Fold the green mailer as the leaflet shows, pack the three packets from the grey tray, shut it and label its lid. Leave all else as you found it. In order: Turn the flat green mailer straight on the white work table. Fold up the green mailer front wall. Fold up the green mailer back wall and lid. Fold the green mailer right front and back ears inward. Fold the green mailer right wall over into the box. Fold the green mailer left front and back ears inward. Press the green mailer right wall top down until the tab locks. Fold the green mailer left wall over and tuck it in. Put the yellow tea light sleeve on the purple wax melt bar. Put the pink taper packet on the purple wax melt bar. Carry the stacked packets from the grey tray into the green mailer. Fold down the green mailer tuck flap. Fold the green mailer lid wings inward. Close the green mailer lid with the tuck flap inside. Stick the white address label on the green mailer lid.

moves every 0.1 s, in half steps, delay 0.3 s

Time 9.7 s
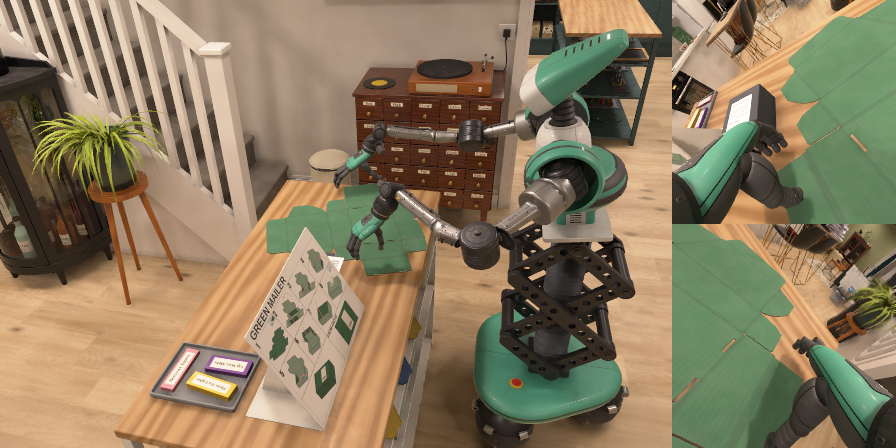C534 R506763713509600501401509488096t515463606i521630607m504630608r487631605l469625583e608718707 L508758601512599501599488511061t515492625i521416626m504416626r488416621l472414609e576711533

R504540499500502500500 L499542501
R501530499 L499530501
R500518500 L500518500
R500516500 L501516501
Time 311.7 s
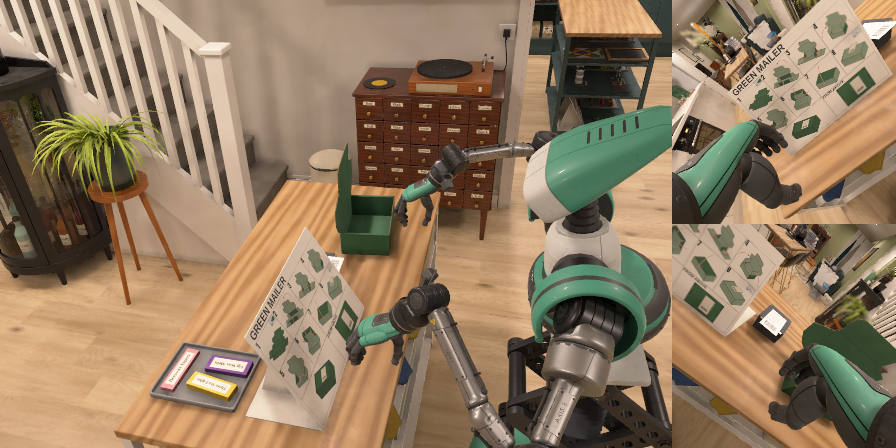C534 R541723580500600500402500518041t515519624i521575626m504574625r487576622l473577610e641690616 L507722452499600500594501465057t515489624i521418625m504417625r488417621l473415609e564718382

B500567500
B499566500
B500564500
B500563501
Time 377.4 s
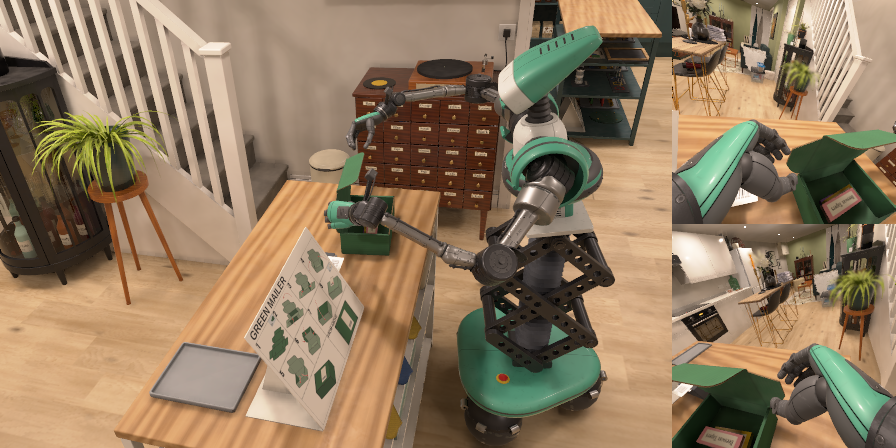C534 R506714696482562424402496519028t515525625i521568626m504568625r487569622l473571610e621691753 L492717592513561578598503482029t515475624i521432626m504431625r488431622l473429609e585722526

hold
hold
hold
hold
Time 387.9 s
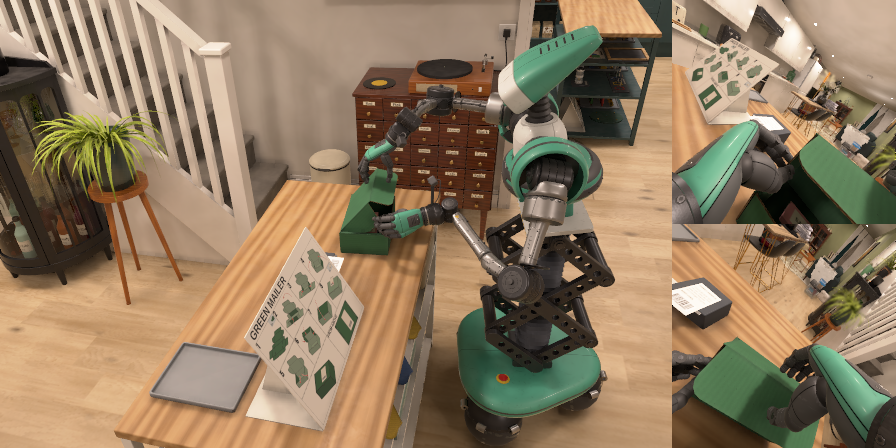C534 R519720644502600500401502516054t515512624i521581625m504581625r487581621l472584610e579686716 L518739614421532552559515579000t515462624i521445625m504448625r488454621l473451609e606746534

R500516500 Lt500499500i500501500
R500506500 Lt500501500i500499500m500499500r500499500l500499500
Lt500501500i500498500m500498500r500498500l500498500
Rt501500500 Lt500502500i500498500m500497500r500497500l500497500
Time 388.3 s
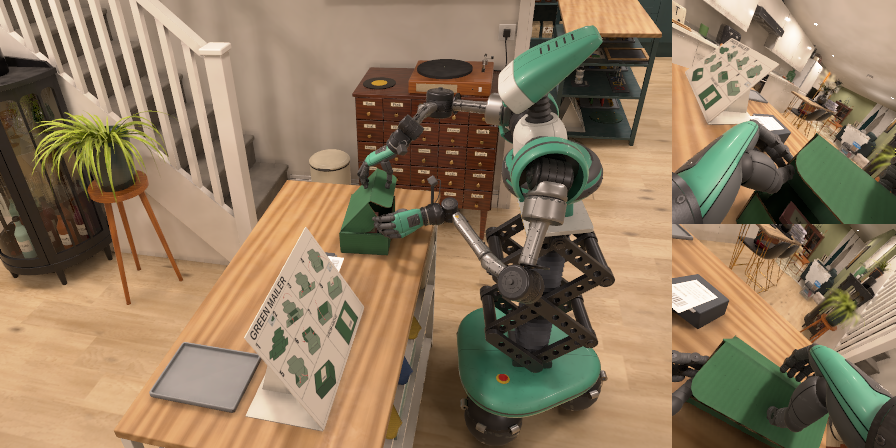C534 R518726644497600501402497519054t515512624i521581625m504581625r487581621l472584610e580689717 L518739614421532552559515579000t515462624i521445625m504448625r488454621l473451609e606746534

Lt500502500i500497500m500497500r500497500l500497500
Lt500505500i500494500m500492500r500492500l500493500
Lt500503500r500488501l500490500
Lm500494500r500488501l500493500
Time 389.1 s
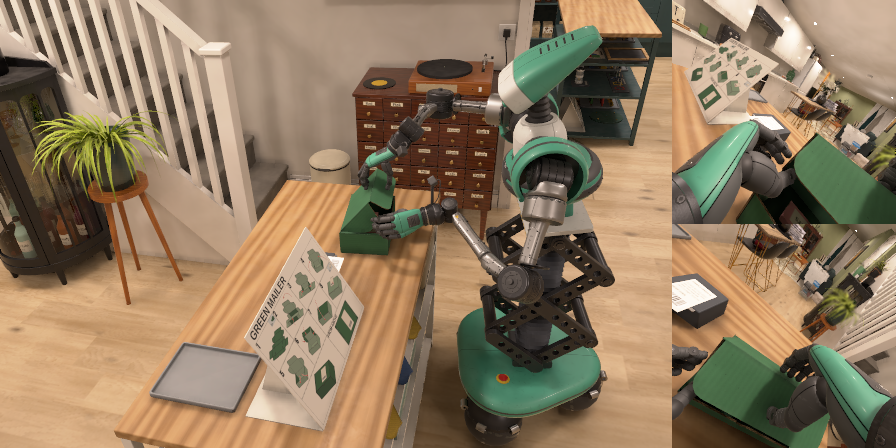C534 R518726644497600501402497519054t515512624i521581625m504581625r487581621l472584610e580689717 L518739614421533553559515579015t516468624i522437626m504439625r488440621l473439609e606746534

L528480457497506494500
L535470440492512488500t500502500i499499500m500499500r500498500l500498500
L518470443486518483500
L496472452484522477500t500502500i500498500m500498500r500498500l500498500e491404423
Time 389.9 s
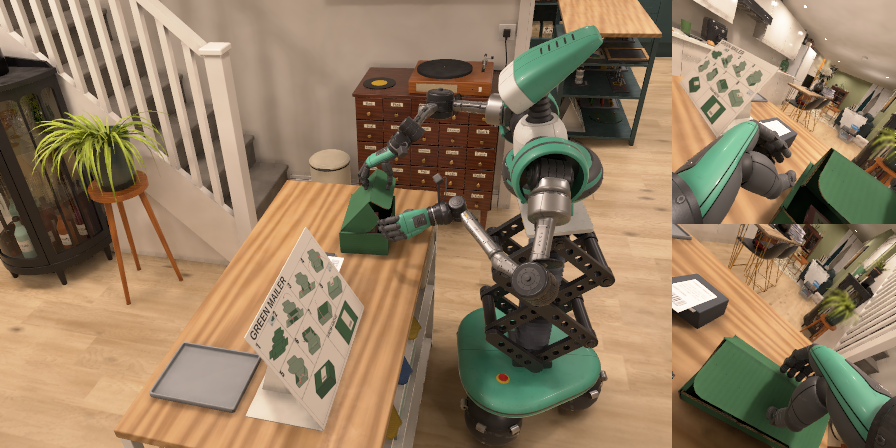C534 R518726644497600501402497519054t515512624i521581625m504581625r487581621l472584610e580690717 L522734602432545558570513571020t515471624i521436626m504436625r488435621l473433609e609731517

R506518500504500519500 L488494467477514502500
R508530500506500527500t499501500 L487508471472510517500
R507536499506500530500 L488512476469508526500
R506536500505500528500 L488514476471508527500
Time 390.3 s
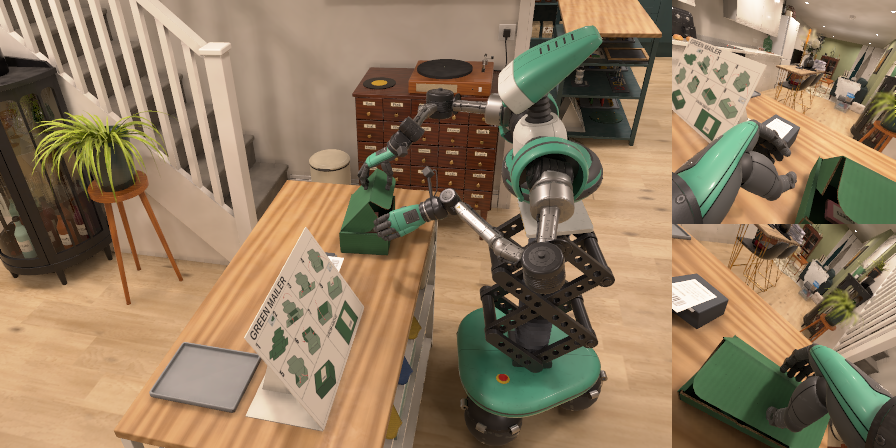C534 R518726644496600501402495519054t515512624i521581625m504581625r487581621l472584610e580690717 L520730595451563561582510556024t515472624i521434626m504433625r488433621l473431609e608709507

R506538500505500526500e504514504 L487514474471506527500
R503540500505500523500 L487514474471506527500
R503540500505500523500 L488514476471508527500
R506542500505500523500 L487516474469508526500
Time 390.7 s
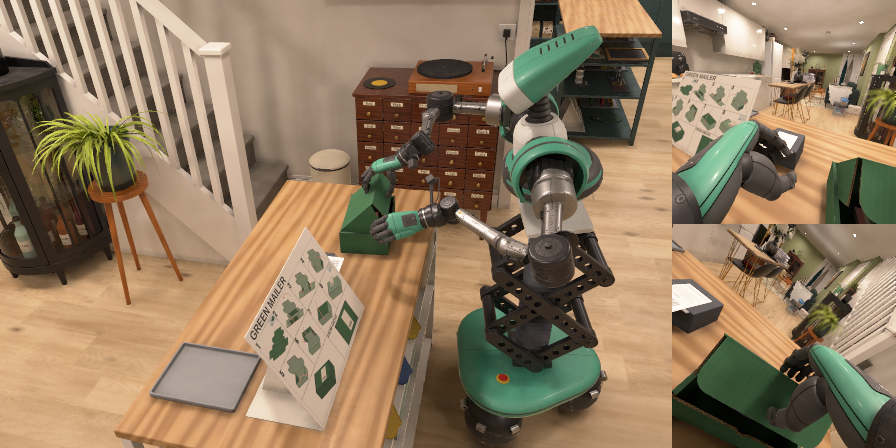C534 R519732644477597505405476518054t515512624i521581625m504581625r487581621l472584610e581693719 L518732589445566551582533546024t515473624i521434626m504433625r488433621l473431609e611704504

R513538499505500526500t500502500 L485514475469506526500
R517532498t500501500i500501500m501501500r500502500l500502500 L485514475471506527500
R514522498499500493500 L487514477472508526500
R507512499495500474500t501499500i500502500m501502500r500503500l500503500e500494503 L487516474471508527500
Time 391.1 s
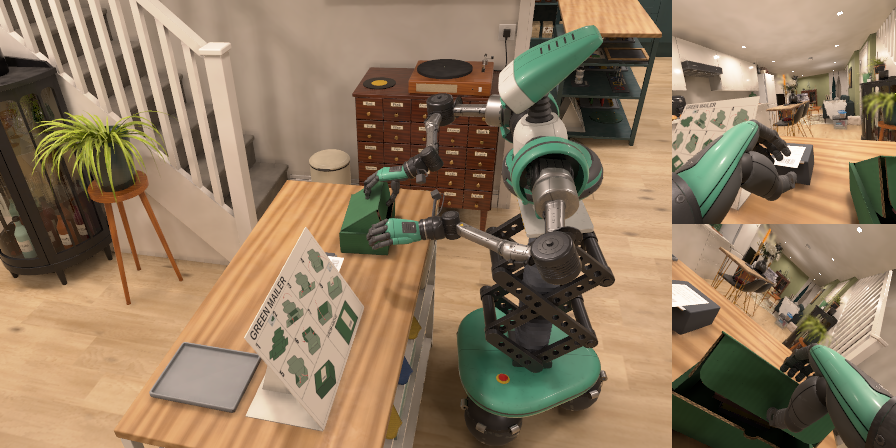C534 R519738644463593507409463517055t515511624i521582625m504582625r487581621l472584610e581697719 L515735584436565542577553535024t515473624i521434626m504433625r488433621l473431609e613701504

R506506500494500467500 L485516473471506527500
R506508500494500464500t501498500i500502500m500502499r500503500l501502500 L484518474471506527500
R506508500493500463500t500498500m500501500 L480518475469508526500
R504508499493500463500t500497500i499503500m500502500r500503500l500502499 L471526481472508523500
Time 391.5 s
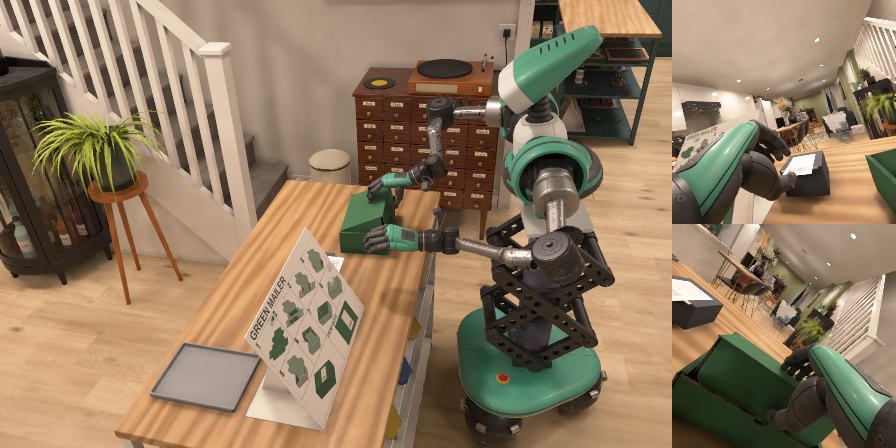C534 R522743643462592507410461517060t515510624i521584625m504585625r487584621l472586610e582699719 L512737578425559531565574516024t515473624i521434626m504433625r488433621l473431609e614702503

R504508499494500464500m499501500 L455538487478506520500e494564520
R504512499494500464500t500497500i500502500r500502500l500502499 L443548498485504516500
R503516500493500466500t500498500 L436550508491502508500
R501520501494500470500i501499500m500497501 L447542511
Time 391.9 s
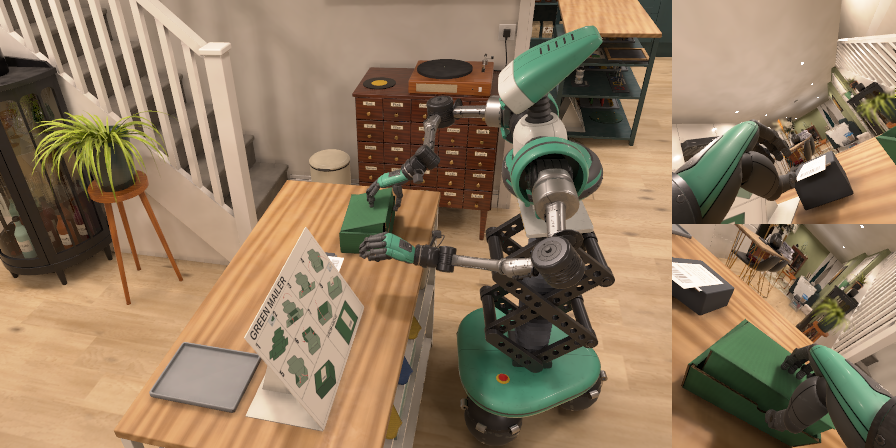C534 R524745643485599503403485519065t515508624i521587625m505589625r487587621l473588609e582698719 L507741572417550524551586496024t515473624i521434626m504433625r488433621l473431609e614706504

R501518501l499504499 L470522509
R499500501t500502500i500496500m500495501r500498500l499502499e499492499
R493464501499496499500t500505500i500498500m500499500
R473438506499492499500t500510500i500496500m500498500r500495500l500496500
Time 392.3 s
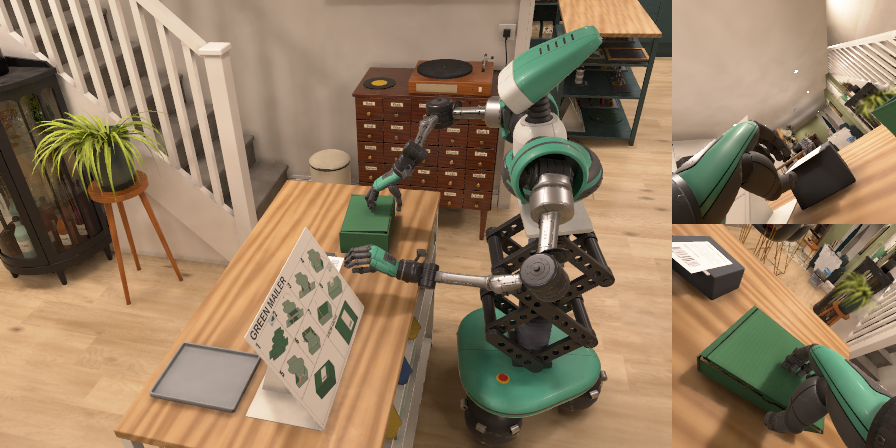C534 R525748643508600499402508519070t515505624i521589625m504591625r487588621l473587610e581699717 L495751573414546522544589489024t515473624i521434626m504433625r488433621l473431609e611722511

R449438515499486496500t500513499i500494500m500497499r500495500l500496500
R430452519500480494500t499500500i500498500m500498500r500499500l500498500
R423458520500476494500t500501500i500495500m500495500r500495500l500495500
R423458520499476496500t500503500i500495500m500495500r500495500
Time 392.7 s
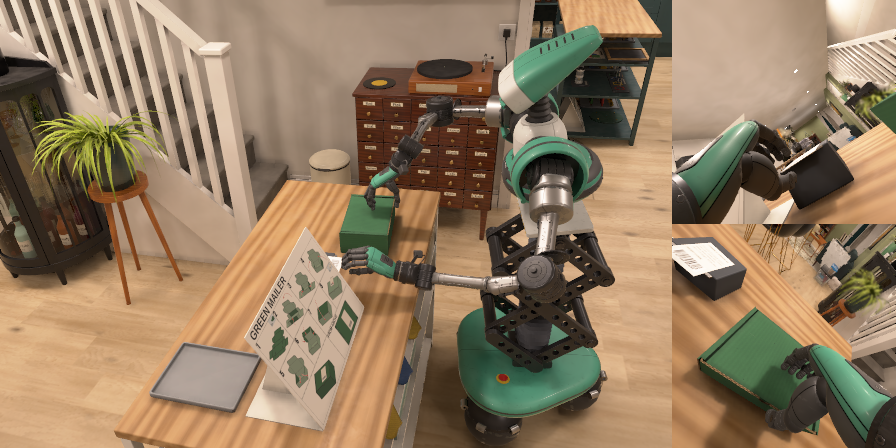C534 R523743643511599499402511516061t515510624i521586625m504588625r487586621l473587609e581696717 L494752573414546522544589489024t515473624i521434626m504433625r488433621l473431609e610724512

R424458521499478496500t500504500i500495500m500495500r500495500l500495500
R440466518499482496500t500503500i500495500m500495500r500495500l500496500e487478474
R466482510t500503500i500495500m500495500r500495500l500495500
Rt500503500i500495500m500495500r500495500l500495500
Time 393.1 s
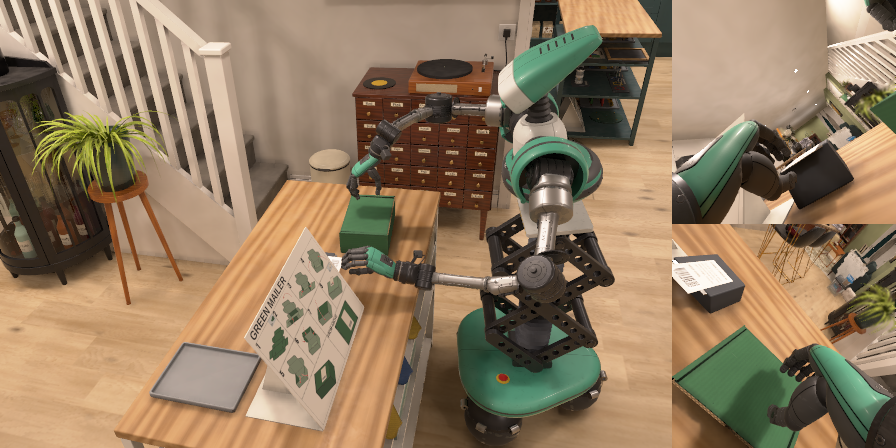C534 R511734647515599500401515503052t515515624i521580625m504583625r487581621l473582609e579692714 L494752573414546521544589489024t515473624i521434626m504433625r488433621l473431609e610724512

Rt500503500i500495500m500496500r500495500l500495500
Rt500503500i500495500m500496500r500495500l500495500
Rt500504500i500495500m500496500r500495500l500495500
Rt500504500i500495500m500496500r500495500l500495500
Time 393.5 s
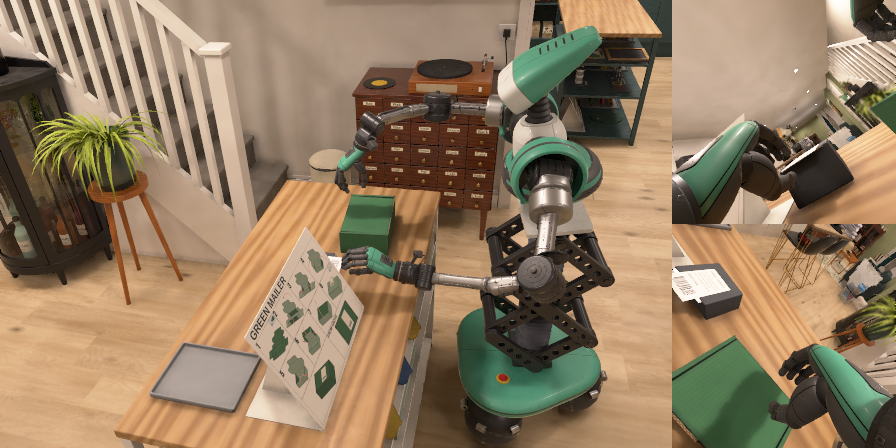C534 R501729650518598501402518493040t515520624i521573625m504576625r487574621l473575609e577689710 L494752573414546521544589489024t515473624i521434626m504433625r488433621l473431609e610724512

Rt500504500i500495500m500496500r500495500l500495500
R501498499t500504500i500495500m500496500r500495500l500495500 L503498500
Rt500504500i500495500m500496500r500495500l500495500
Rt500504500i500495500m500496500r500495500l500495500
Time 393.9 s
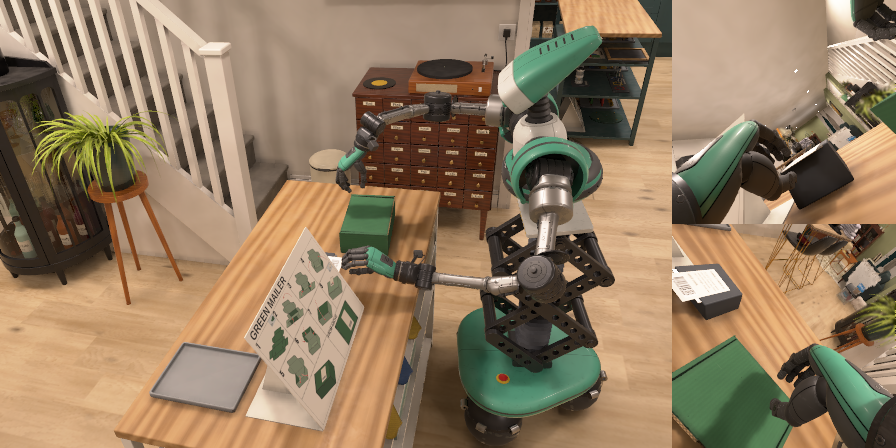C534 R501729650517598501402518493030t515524624i521567625m504571625r487567621l473569609e577689711 L494752573414546522544589489024t515473624i521434626m504433625r488433621l473431609e610724512

Rt500504500i500495500m500496500r500495500l500495500
Rt500504500i500495500m500496500r500495500l500495500
Rt500505500i500495500m500496500r500495500l500495500
Rt500505500i500495500m500496500r500495500l500495500
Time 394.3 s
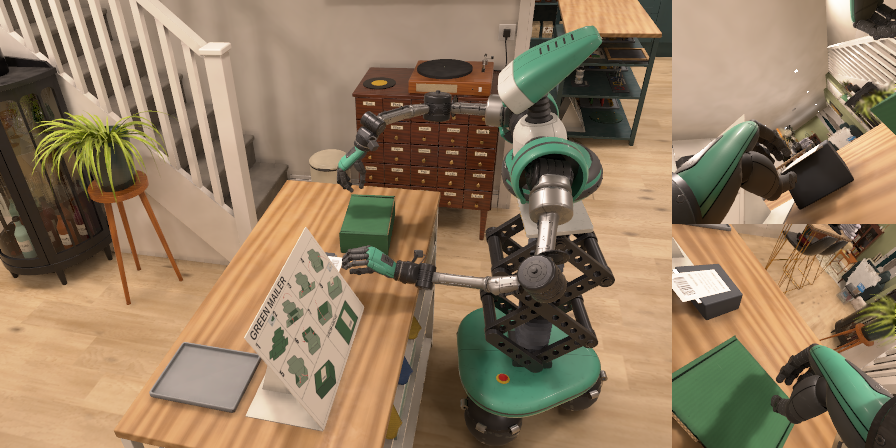C534 R501729650517598501402517493019t515529624i521560625m504566625r487561622l472562609e577689710 L494752573414546522544589489024t515473624i521434626m504433625r488433621l473431609e610724512

Rt500505500i500495500m500496500r500495500l500496500
Rt500505500m500496500
Rt500505500m500495500
Rt500505500m500495500 L490502507
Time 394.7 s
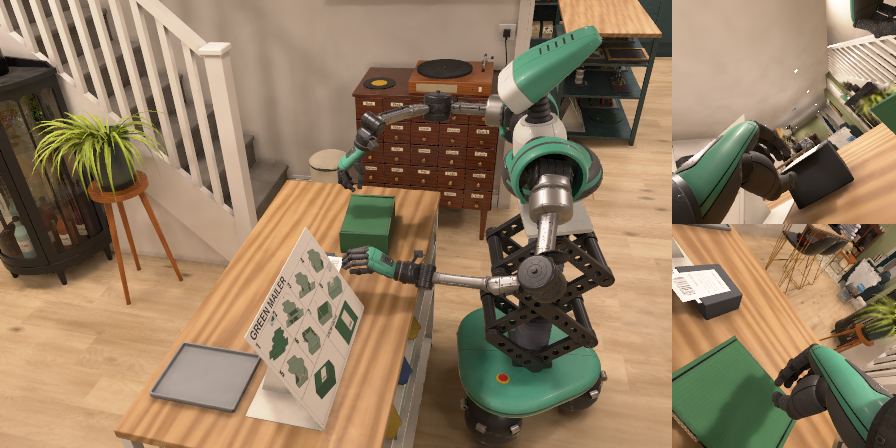C534 R501729650517598501402517493008t515534624i521554626m504561625r487555622l472556609e577689710 L494752573414546522544589489024t515473624i521434626m504433625r488433621l473431609e610724512

Rt500505500m500495500 L477504513500502500500
Rt500502499i500498499m499500500 L467504517
Rt500506498i499496499m500500499 L464502514
L474502508
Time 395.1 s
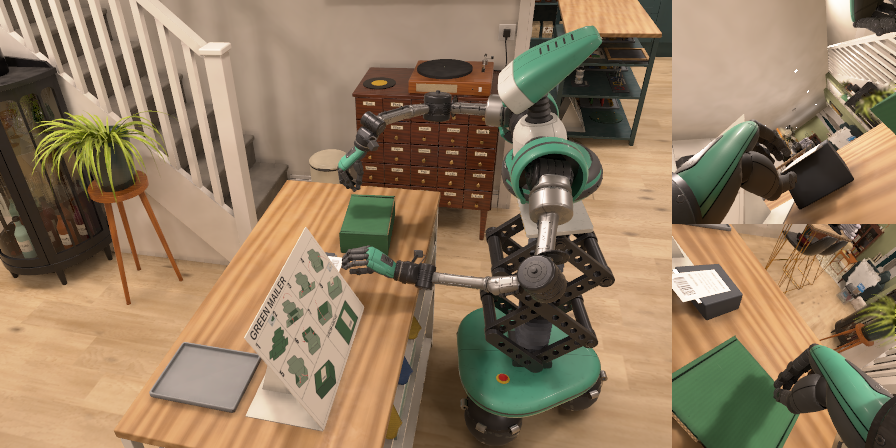C534 R501729650517598501402517493000t515540625i521552626m504555625r487551622l472553609e577689710 L494752574414546521544589489024t515473624i521434626m504433625r488433621l473431609e610724513

Rm500499500
hold
Lt500498500i500502500m500501500r500501500l500502500
Lt500495500i500506500m500504500r500505500l500505500
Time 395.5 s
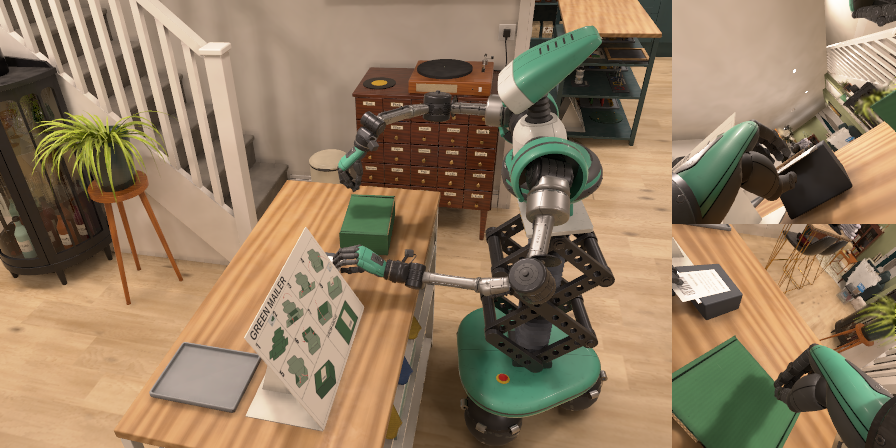C534 R501729650517598501402517493000t515542624i521552626m504553625r487551622l472553609e577689710 L488753577414546522544589489024t515473624i521434626m504433625r488433621l473431609e606729517

hold
Lt500496500i500506499m500504500r500505500l500505500
Lt500496500i500506499m500504500r500505500l500505500
Lt500496500i500505500m500504500r500505500l500505500
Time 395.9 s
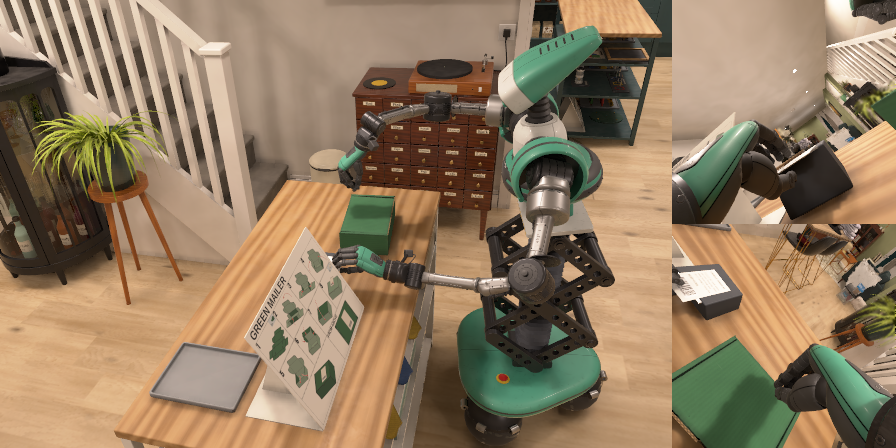C534 R501729650517598501402517493000t514542624i521551626m504553625r487551622l472553609e577689710 L487753576414546522544589489020t515471624i521437626m504435625r488435621l473434609e606729517

Lt500496500i500504500m500504500r500505500l500506500
Lt500496500i500504500m500505500r500505500l500506500
Lt500496500i500505500m500505500r500505500l500505500
Lt500496500m500505500r500504500
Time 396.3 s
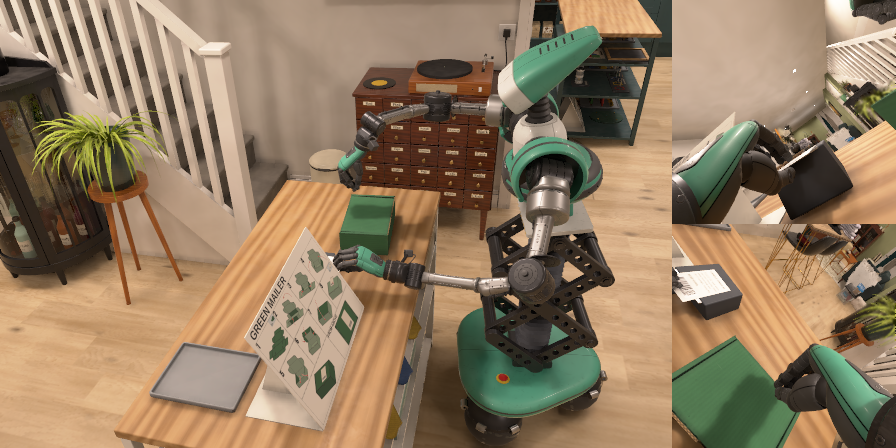C534 R501729650517598501402517493000t514542624i521551626m504553625r487551622l472553609e577689710 L487753576414546522544589489008t515465624i521444625m504440625r488442622l473440609e606729517

Rt501504499i500497499 Lt500501500i500499500m500505500
Lt500496499i500503499m500499500r500504500l500504500
L499500501t501491497i500505498m500499499
Ri500498499 Lt501486495i499507497m500500498
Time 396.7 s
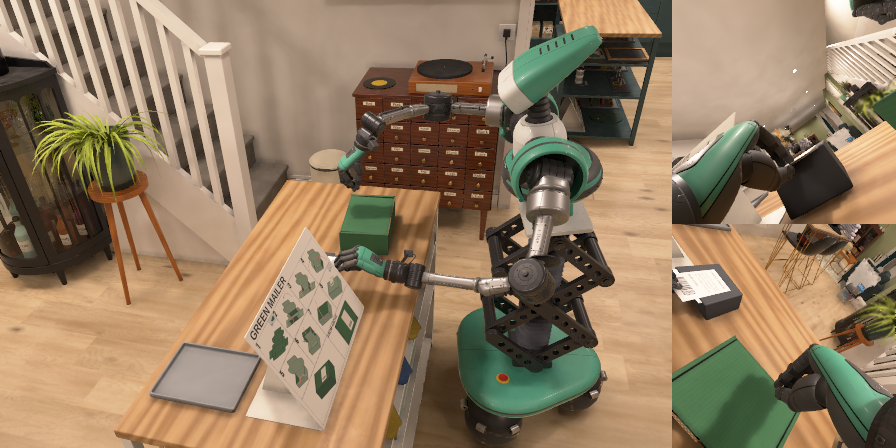C534 R501729650517598501402517493000t514542624i521551626m504553625r487551622l472553609e577689710 L487753576414546522544589489002t515463625i521447626m504445625r488447622l473446610e606729517

Lr500503499
L500496500501500501500t501488496i499507498m500502500
Rt501505498 L503492500501500504500r501504498
L503490500501500507500
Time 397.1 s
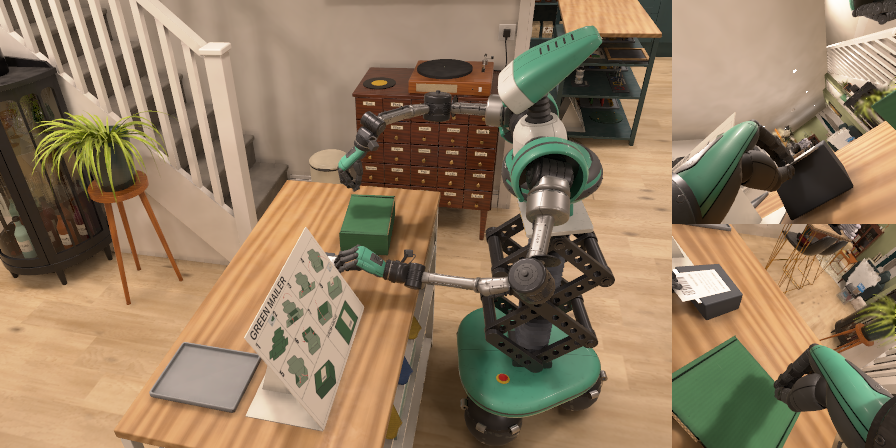C534 R501729650517598501402517493000t514541625i521550626m504553625r487551622l472553609e577689710 L487752576414545522544589489000t515462624i521448626m504447624r487450622l473450610e606729517

Rt501505498 L504488499503500509500i500507497
Ri501500500 L507476499504500513500m500501499
Rt501505498 L511462498505500517500
L513452496506500521500
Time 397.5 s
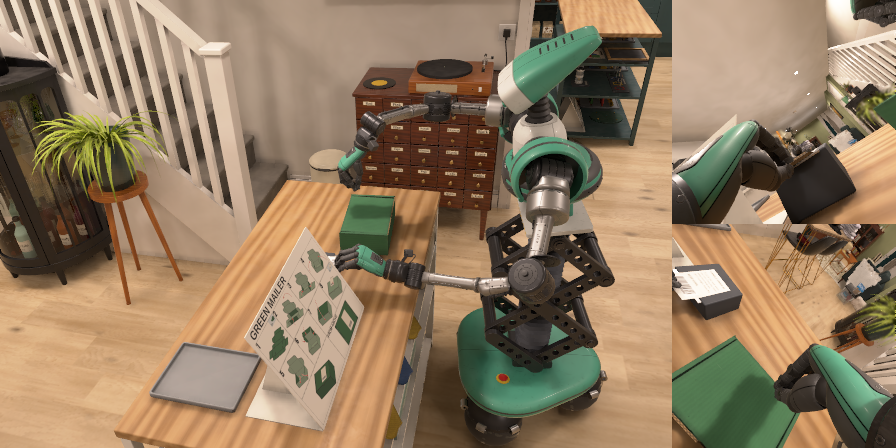C534 R501729650517598501402518493000t514540624i521549625m504553625r487551622l472553609e577689710 L487751577413543522542590489000t515461624i520449626m504448625r487450622l473450610e606729517

L511450498508500523500m500504498r500499500
Rt500504499 L511452498505500523500
L510454496505500523500
L509466497504500516500
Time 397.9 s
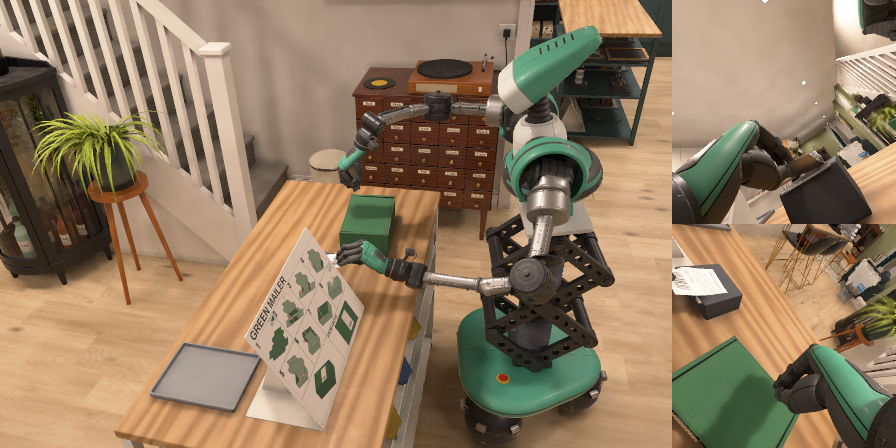C534 R501729650517598501402517493000t514541624i522549625m504553625r487551622l472553609e577689710 L489744576408532524531595492000t515459624i521449625m504446625r488453621l473450610e607728516

L503484500
hold
hold
hold
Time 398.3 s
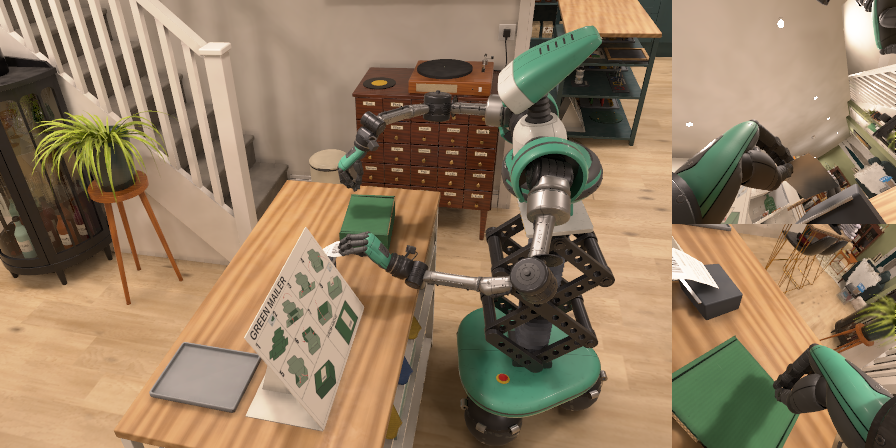C534 R501729650517598501402517493000t514540624i522549625m504553625r487551622l472553609e577689710 L491735575405518524517598495000t515459624i521449625m504447625r488452621l473450610e607728516

L521498535
L543496567500498500500
L556494587
L553492587500498500500t502492498e508530523
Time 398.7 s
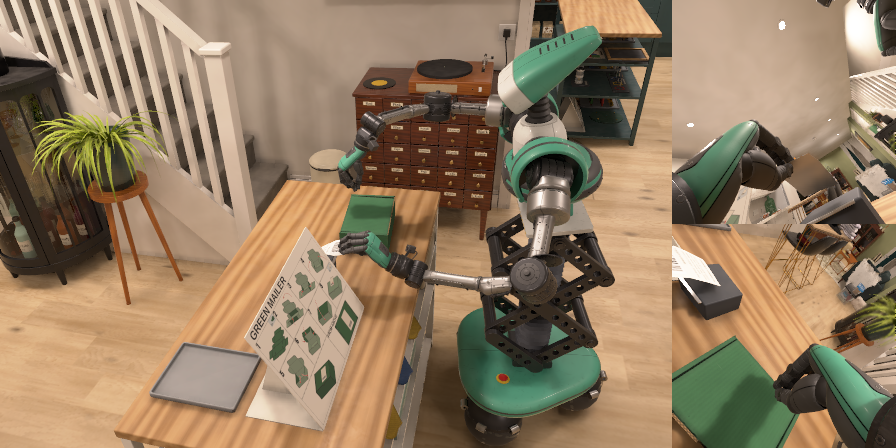C534 R501729650517598501402518493000t514540624i522549625m504553625r487551622l472553609e577689710 L491735576405518524517598496000t515459624i521449625m504447625r488452621l473450610e607728516

R503500500 L553494587500498500500e506534527
L553494587500498500500e506538533
L555496586499498499500e507542537
L555492586499498499500e507542543
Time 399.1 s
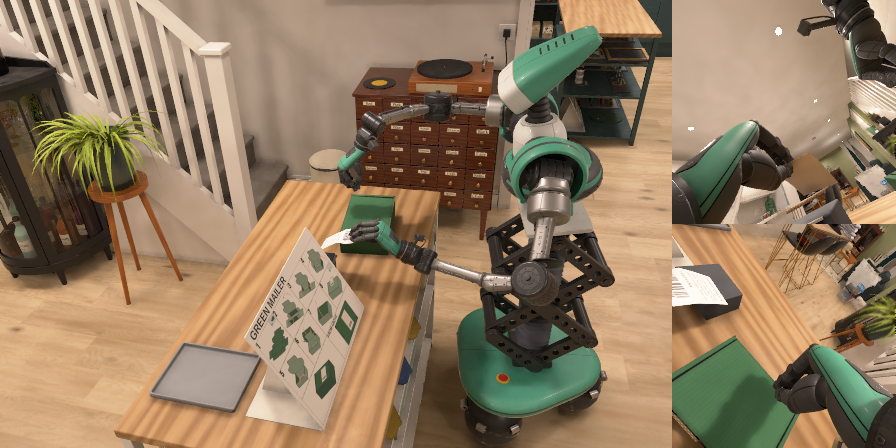C534 R501729650517598501402518493000t514540624i522549625m504553625r487551622l472553609e577689710 L500734590404518523517598496000t515459624i521449625m504447625r488452621l473450610e609733519

L555494586500498500500e507544548
L553494587500498500500
L553494587
L552494588500498500500t502491497m500505498
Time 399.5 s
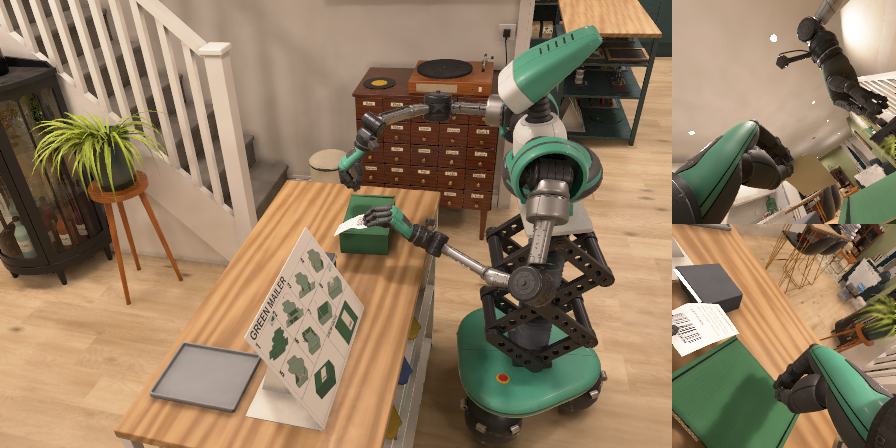C534 R501729650518598501402518493000t514540624i522549625m504553625r487551622l472553609e577689711 L511733607404519521518598496000t515459624i521449625m504447625r488452621l473450610e611742527

R501498501 L542500589
L529506593
L512510598
L501516592499500499500
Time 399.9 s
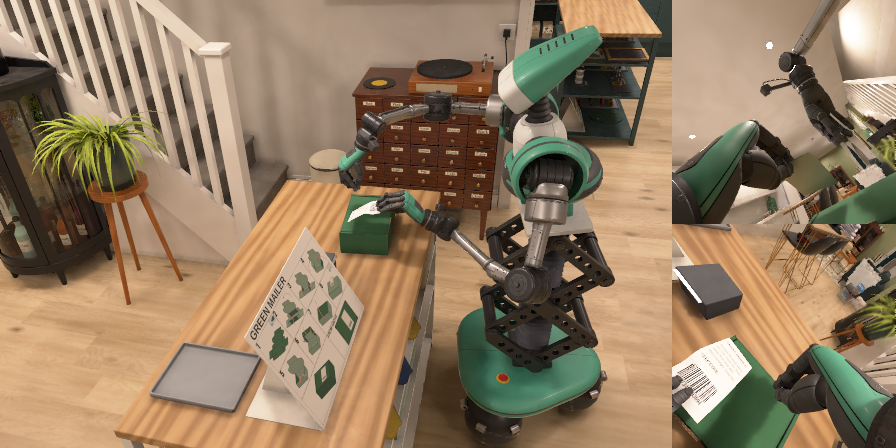C534 R501729650517598501402518493000t514540624i522549625m504553625r487551622l472553609e577689711 L522731625404519519518598496000t515459624i521449625m504447625r488452621l473450610e612751539

L498522559500502494500
R501500499 L499528523499502490500
L500532500498502489500
R503504497 L500532497498500489500
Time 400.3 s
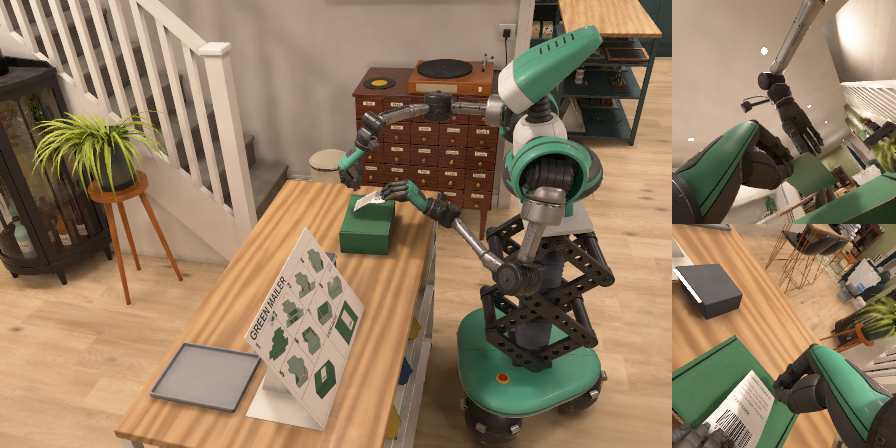C534 R501729650517598501402517493000t514540624i522549625m504553625r487551622l472553609e577689711 L525733644403519518518598497000t515459624i521449625m503448625r488452621l473450610e611757556

R506532500 L501532499498500489500
R511564500 L500528500498500489500
R513582499 L500518500
R514578498 Lt501492497m501505497
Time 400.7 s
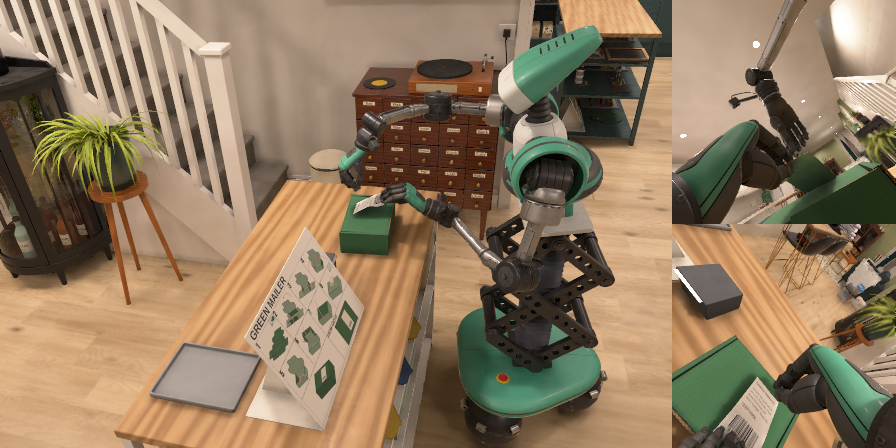C534 R502729649517598501402517493000t514540624i522549625m504553625r487551622l472553609e577689711 L525740647405526518525597495000t515459624i521449625m503448625r488452621l473450610e612758558

R509556497 L500502500
R504532499 L497500500
R500516500 L496500501
R501514499 L494500500
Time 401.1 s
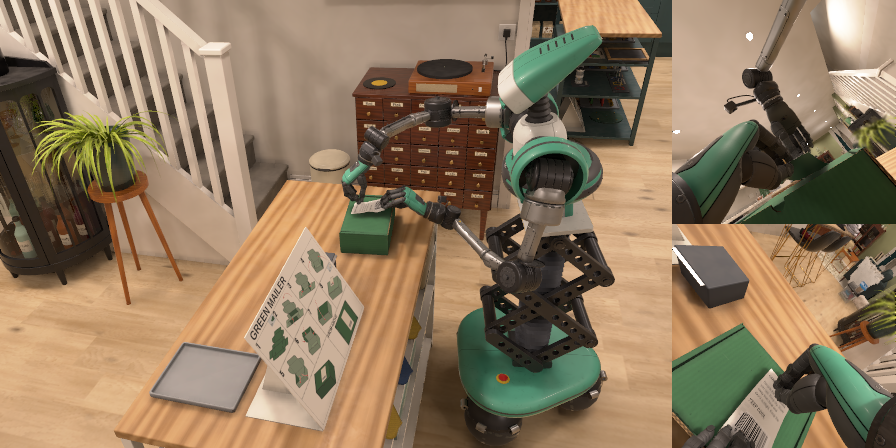C534 R504743649518598501402518493000t514540624i522549625m504553625r487551622l472553609e578696713 L525744647407531518530595494000t515459624i521449625m504448624r488452621l473450610e613759558

R500514500 L497502500
R500514500
Ri500501500
Rt502509497i500499499m500499500
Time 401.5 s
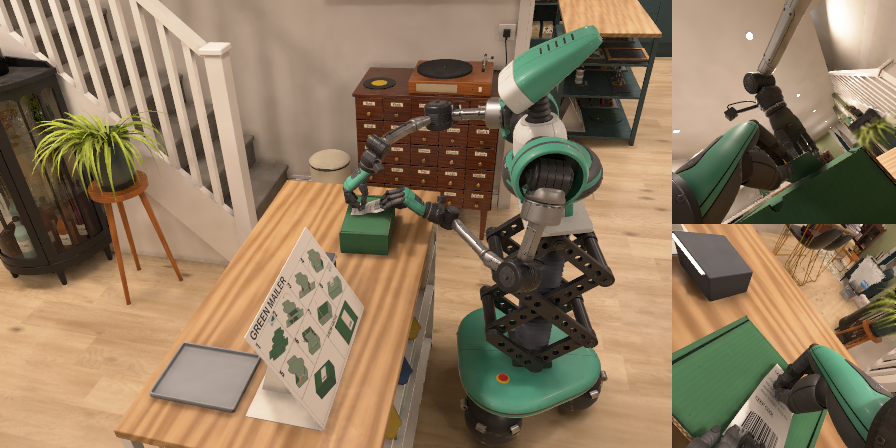C534 R504749649517598501402517493000t514540624i522549625m504553625r487551622l472553609e579699713 L524744647407531518530595494000t515460624i521449625m504448624r488452621l473450610e613758559

Rt502513495i499497498
Rt502513496
hold
Rt503512496
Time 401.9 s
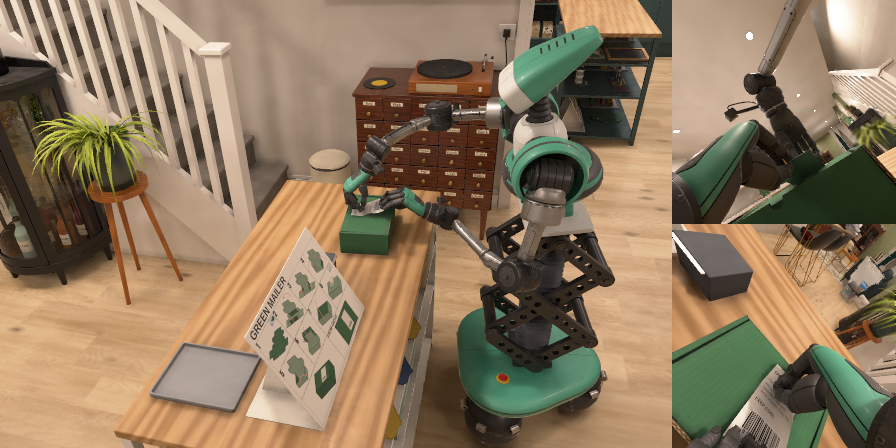C534 R504749649517599501402517493000t513540624i522548625m504552624r487551622l472553609e579699713 L524744647407530518530595494000t515460624i521449625m504448624r488452621l473450610e613758559

Rt503511497
hold
Ri499498499
Rt503509497i500499499
R503510503
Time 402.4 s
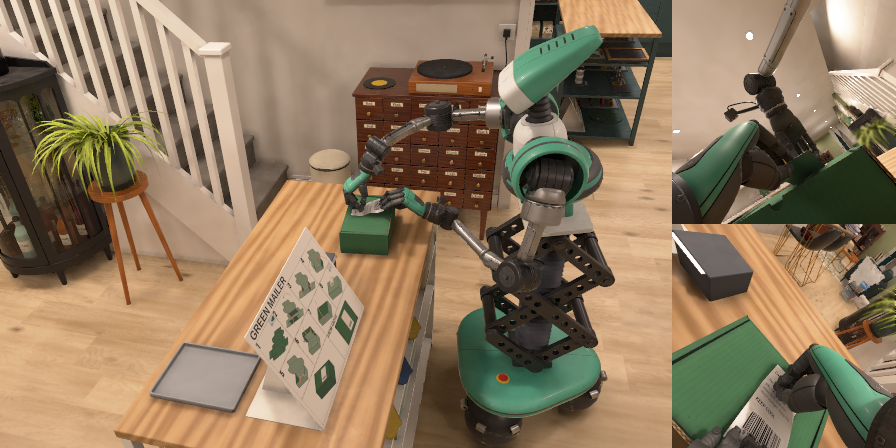C534 R504749649517599501402517493000t513541624i521547625m504551624r487551622l472553609e579699713 L524744647407530518530595494000t515460624i521449625m504448624r488452621l473450610e613758559

R503514503
Rt503510497
hold
hold
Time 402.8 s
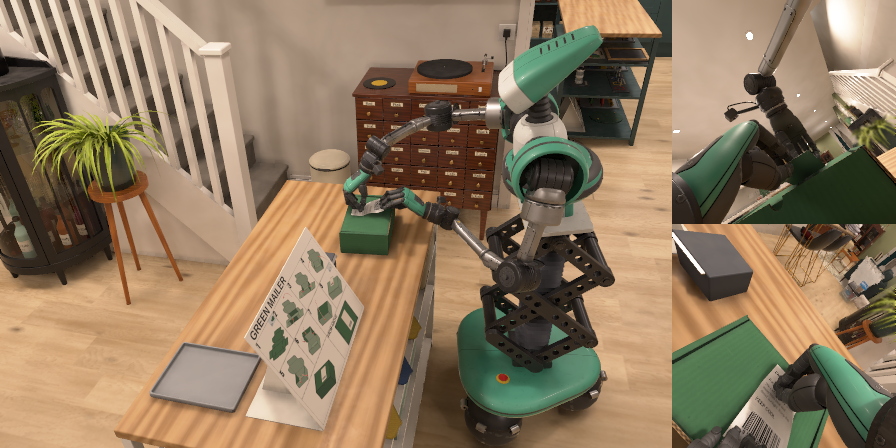C534 R504749649517599501402517493000t513541624i521547625m504551624r487551622l472553609e579699713 L524744647406530518530595494000t515460624i521449625m504448624r488452621l473450610e613758559

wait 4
Lt500494499i499504499m500502499
Lt500499500i500501500m500501500
Rt503509497 Lt500501500i500499500m500499500r500499500l500499500
Lt500502500m500499500r500498500l500498500
Lt500502500i500497500m500498500r500497500l500497500
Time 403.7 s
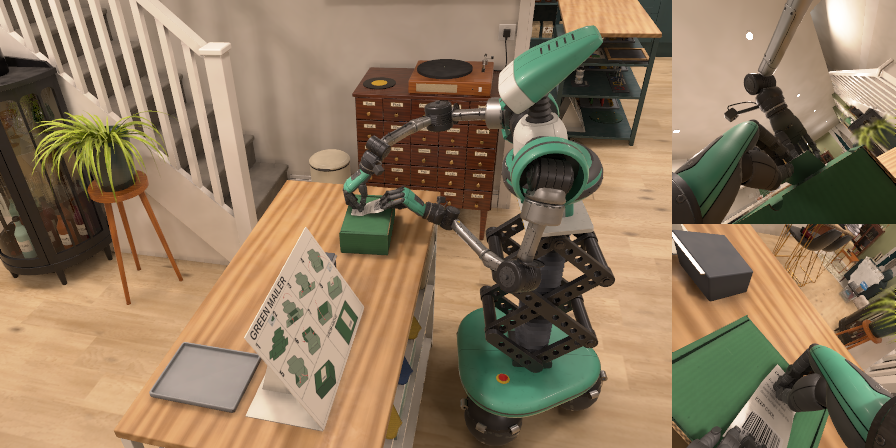C534 R504749649517599501402517493000t513541624i521547624m504551624r487551622l472553609e579699713 L524744647406530518530595494000t515460624i521448626m504448624r488452621l473450610e613758559

Rt503510497 Lt500503500i500497500m500497500r500497500l500497500
Lt500507499i500490500m500492500r500492500l500492500
Lt500513500i500487500m500489501r500488500l499487500
Lt500513500i500490500m500491501l500487500
